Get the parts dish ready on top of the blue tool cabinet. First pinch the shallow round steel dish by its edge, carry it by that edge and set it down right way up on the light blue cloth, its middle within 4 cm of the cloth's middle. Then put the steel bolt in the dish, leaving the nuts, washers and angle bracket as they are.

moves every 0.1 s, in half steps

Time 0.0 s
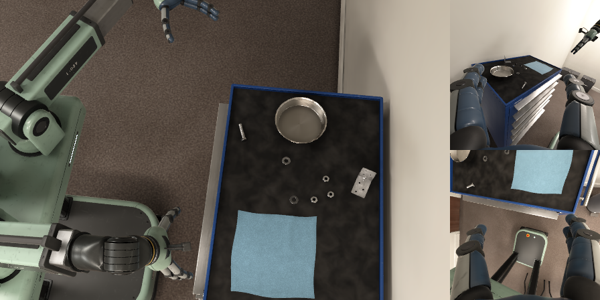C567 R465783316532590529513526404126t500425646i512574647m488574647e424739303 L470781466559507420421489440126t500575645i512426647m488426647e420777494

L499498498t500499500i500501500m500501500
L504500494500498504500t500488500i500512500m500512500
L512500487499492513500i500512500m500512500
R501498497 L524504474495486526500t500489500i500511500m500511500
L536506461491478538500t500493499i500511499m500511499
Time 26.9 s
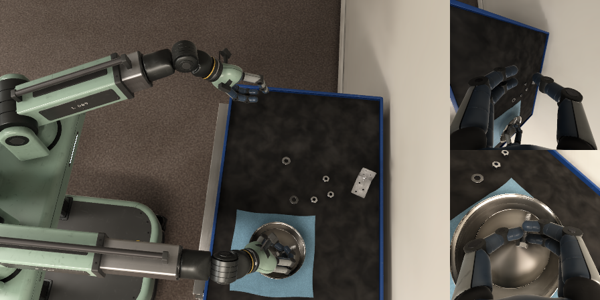C567 R530832322564570531561477424001t500489630i512504629m488509631e466787306 L514797422574567496567425497024t500521645i512480647m488480647e444761419

hold
R498500501498500501500
Rm500495497
hold
R500500500
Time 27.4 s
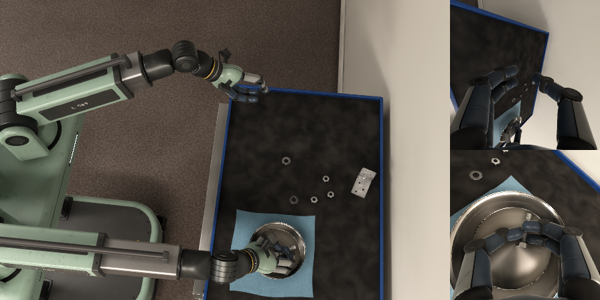C567 R530833322564570530561476424001t500489630i512504629m488509631e466787306 L513797422574567496567425497024t500521645i512480647m488480647e444761419

Rt500502499m500496498
R500498500t500501500m500499500
R500496500t500499500i500501500m500501500
R500486500t500497500i500504500m500503500
R500472500t500494500i500506500m500506500
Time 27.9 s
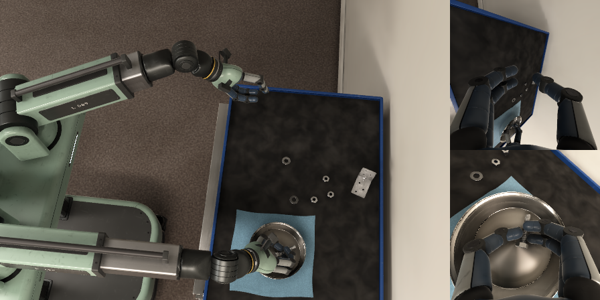C567 R530832322564571530561477424002t500488630i512505629m488510631e466787306 L513797422574567496567425497024t500521645i512480647m488480647e444761419

R495446498t500489500i500514501m500511500
R490422495501500497500t500492500i500513501m500509500
R479404489
R468394484502500495500
R458396479502500495500
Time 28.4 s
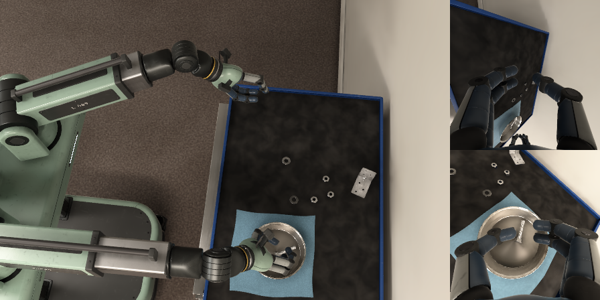C567 R526814321566569531561476424025t500478630i512520630m488520631e462774305 L514797422574567496567425497024t500521645i512480647m488480647e444761419

R451406478504500494500
R454422479504500494500
R457438482502500495500
R467454485502500495500
R476470488
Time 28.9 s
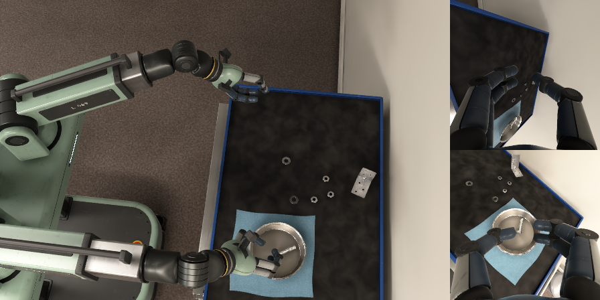C567 R517799316568566532560475424025t500478630i512520630m488520631e451763301 L513797422574567496567425497024t500521645i512480647m488480647e444761419

R487482494501500497500
R495492498
hold
hold
hold
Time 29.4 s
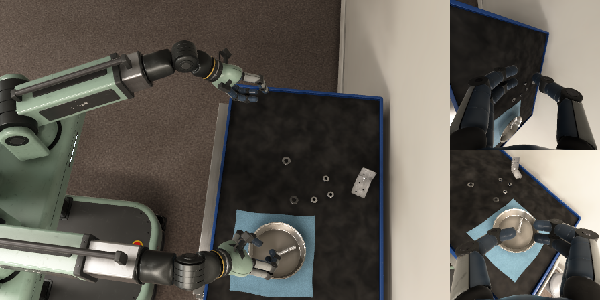C567 R516798316569565532559475424025t500478630i512520630m488520631e449762300 L513797422574567496567425497024t500521645i512480647m488480647e444761419

hold
hold
hold
hold
hold
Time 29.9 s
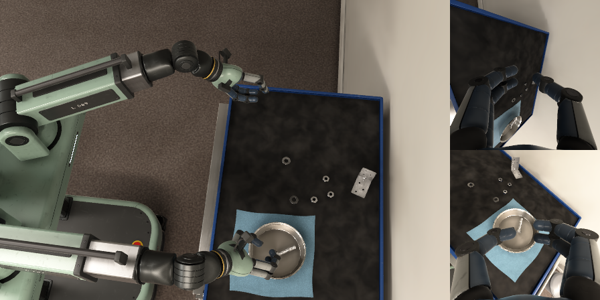C567 R516798316569565532559475424025t500478630i512520630m488520631e449762300 L513797422574567496567425497024t500521645i512480647m488480647e444761419

done
